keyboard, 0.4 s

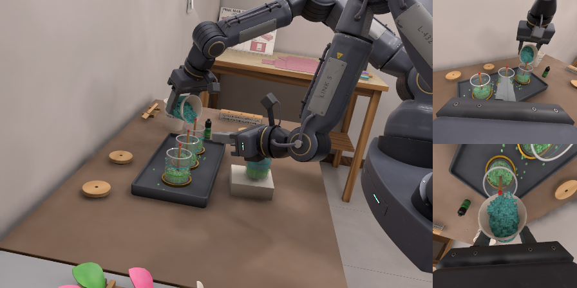R -60 344 1048, -28 91 31, -75 0 -67, 54. L 47 336 840, -76 27 60, 62 1 78, 0. Base. Camera 462, 5 39 92, 99 -12 0

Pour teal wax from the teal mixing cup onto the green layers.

R> d1 r2 s1 i1 j1 x3
